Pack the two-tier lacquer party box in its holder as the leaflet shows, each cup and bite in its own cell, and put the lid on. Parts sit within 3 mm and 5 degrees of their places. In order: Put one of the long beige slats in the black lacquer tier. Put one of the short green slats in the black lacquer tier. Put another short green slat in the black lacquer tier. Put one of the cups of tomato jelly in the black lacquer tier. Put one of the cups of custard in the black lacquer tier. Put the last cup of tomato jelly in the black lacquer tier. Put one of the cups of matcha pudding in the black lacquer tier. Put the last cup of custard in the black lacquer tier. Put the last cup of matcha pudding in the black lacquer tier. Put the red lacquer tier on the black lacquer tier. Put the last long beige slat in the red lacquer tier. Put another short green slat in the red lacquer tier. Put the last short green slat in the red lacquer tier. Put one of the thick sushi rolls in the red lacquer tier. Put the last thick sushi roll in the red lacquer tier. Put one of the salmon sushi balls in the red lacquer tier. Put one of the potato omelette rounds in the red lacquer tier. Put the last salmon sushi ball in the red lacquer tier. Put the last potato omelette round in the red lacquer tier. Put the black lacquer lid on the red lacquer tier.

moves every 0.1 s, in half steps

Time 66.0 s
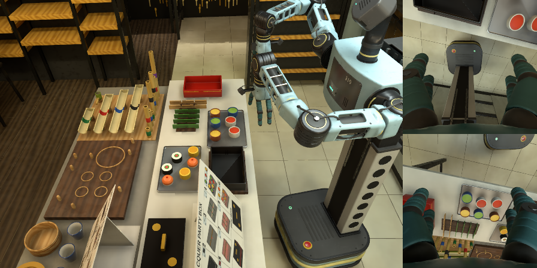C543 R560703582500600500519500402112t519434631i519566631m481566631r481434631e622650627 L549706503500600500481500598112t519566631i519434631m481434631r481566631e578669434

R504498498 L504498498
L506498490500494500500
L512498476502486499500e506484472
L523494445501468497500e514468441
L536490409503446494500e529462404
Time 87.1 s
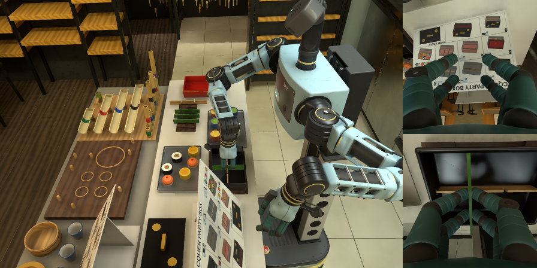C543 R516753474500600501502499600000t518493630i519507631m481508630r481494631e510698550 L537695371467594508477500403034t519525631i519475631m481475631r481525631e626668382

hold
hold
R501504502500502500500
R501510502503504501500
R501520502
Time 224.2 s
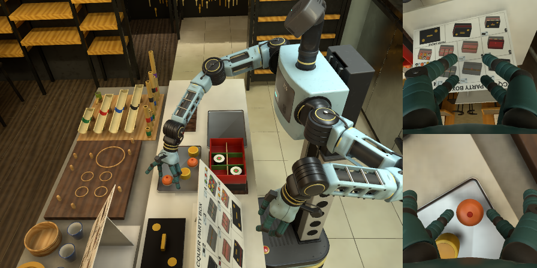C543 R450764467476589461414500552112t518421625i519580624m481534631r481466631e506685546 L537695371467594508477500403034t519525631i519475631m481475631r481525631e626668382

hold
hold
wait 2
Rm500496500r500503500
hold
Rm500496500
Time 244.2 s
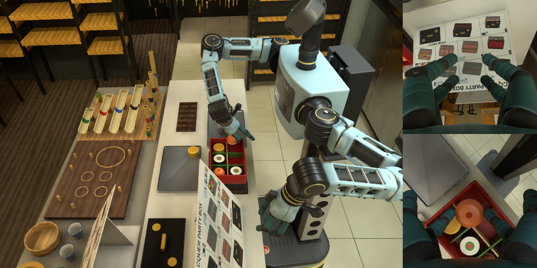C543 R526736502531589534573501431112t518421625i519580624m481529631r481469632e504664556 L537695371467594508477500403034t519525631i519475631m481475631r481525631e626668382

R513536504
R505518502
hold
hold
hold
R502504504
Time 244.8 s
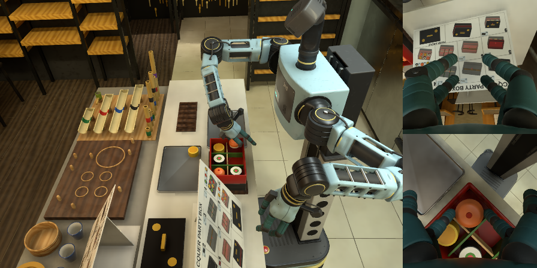C543 R527741502534588533569500428112t518421625i519580624m481529631r481469632e504667556 L537695371467594508477500403034t519525631i519475631m481475631r481525631e626668382

R501510502498500501500
R501520502
R503528501
R504530503
R504528503
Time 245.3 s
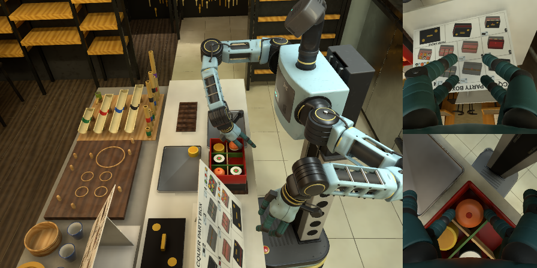C543 R527745502534588532569500428112t518421625i519580624m481529631r481469632e503669555 L537695371467594508477500403034t519525631i519475631m481475631r481525631e626668382

R501522502
R501518502
hold
hold
hold
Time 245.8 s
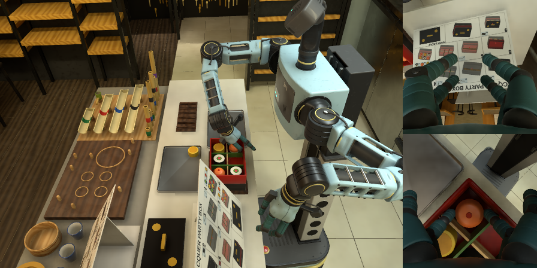C543 R527749502534588532569500428112t518421625i519580624m481529631r481469632e503671555 L537695371467594508477500403034t519525631i519475631m481475631r481525631e626668382

hold
Rm500505500r500497500
Rr500496500
Rm500506500r500495500
Rm500502500r500498500
Rm500499500r500500499
hold
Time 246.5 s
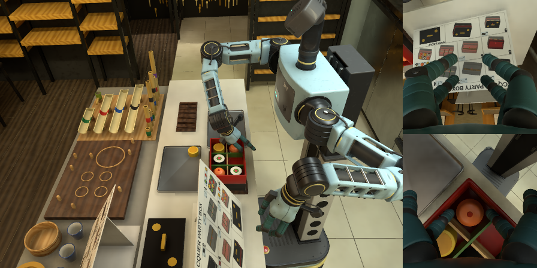C543 R527749502534588532569500428112t518421625i519580624m481533631r481467632e503671555 L537695371467594508477500403034t519525631i519475631m481475631r481525631e626668382

Rm500498500
Rm500499500
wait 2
R501484502
R499466503500502500500
R489432506500508500500
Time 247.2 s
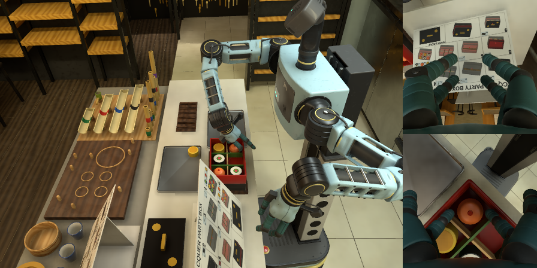C543 R527745502534588532569500427112t518421625i519580624m481532631r481467631e503670555 L537695371467594508477500403034t519525631i519475631m481475631r481525631e626668382

R470410511500514500500m500501500
R427426520500526500500
R385462531500534500500
R353496538500542500500
R340516543500542500500
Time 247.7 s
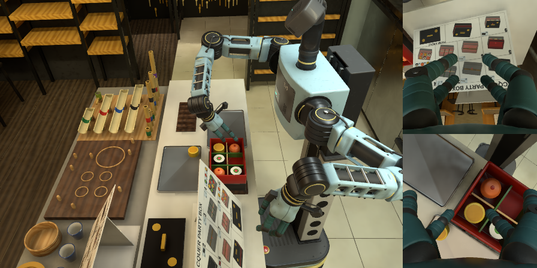C543 R508735506540588524552499415112t518421625i519580624m481533631r481467631e504665564 L537695371466594508477500403034t519525631i519475631m481475631r481525631e626668382

R342534542501544502500
R351554539499542503500
R386584532500540504500
R424606524500532504500
R463602515502522504500
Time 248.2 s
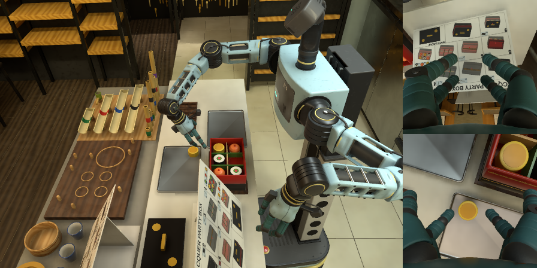C543 R483750512546588512526499404112t518421625i519580624m481533631r481467631e504674562 L537695371467594508477500403034t519525631i519475631m481475631r481525631e626668382

R486580507
R496546502500504504500
hold
hold
hold
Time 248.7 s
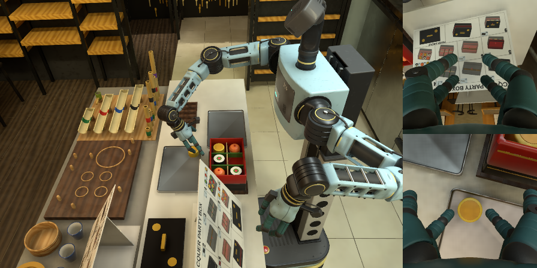C543 R481758512545589511523500403112t518421625i519580624m481533631r481467631e504679559 L537695371467594508477500403034t519525631i519475631m481475631r481525631e626668382

R502500504
hold
R502502504
R503506501
R503516501
R503526501
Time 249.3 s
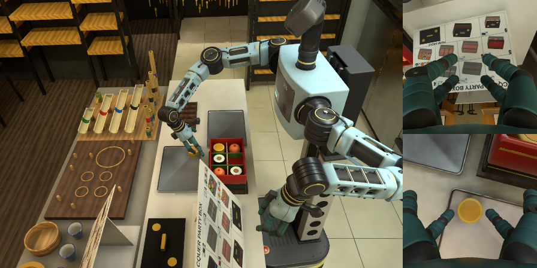C543 R482759512545589511524500403112t518421625i519580624m481533631r481467631e504680559 L537695371467594508477500403034t519525631i519475631m481475631r481525631e626668382

R501530502
R501526502
R501518502
hold
hold
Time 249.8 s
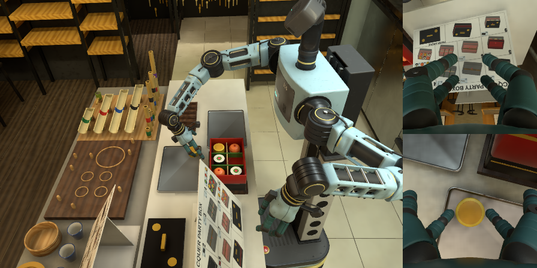C543 R481764512544589511524500403112t518421625i519580624m481533631r481467631e505683557 L537695371467594508477500403034t519525631i519475631m481475631r481525631e626668382

hold
hold
Rm500495500r500505500
hold
Rm500495500
Rm500495500r500505500
Rm500494499
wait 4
R504484503
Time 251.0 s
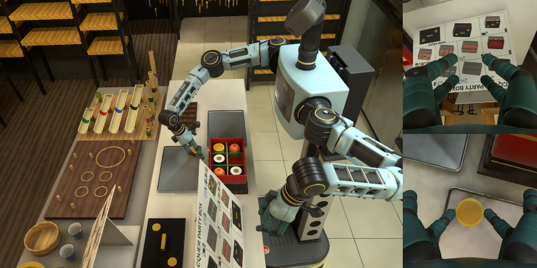C543 R481764512544589511524500403112t518421625i519580624m481529632r481470632e505683557 L537695371467594508477500403034t519525631i519475631m481475631r481525631e626668382

R504466503
R503430501
R508400498500496500500
R525376487500486500500
R550368471499474498500
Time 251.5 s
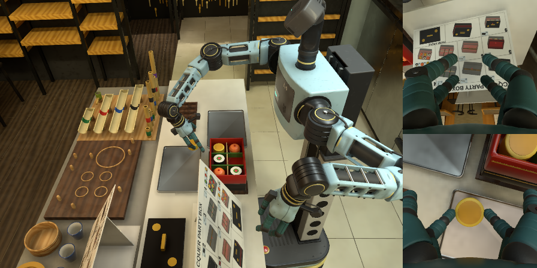C543 R483750512544589512526500403112t518421625i519580624m481529632r481469632e504674562 L537695371467594508477500403034t519525631i519475631m481475631r481525631e626668382

R581386453501466497500
R609412436501464497500
R627442424501462497500
R638462419501462497500
R642472417501462497500e501480425
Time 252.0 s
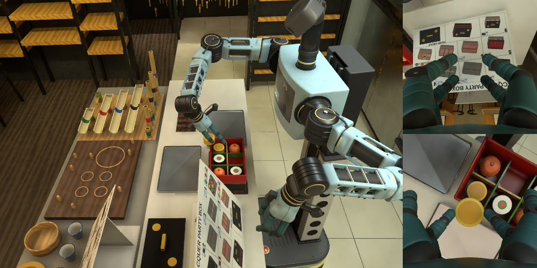C543 R503732499539589523549501413112t518421625i519580624m481529632r481469632e504665558 L537695371467594508477500403034t519525631i519475631m481475631r481525631e626668382

R638482419501464497500
R621512430500466496500
R596544445500470496500
R560560468500478496500
R530556484499488498500
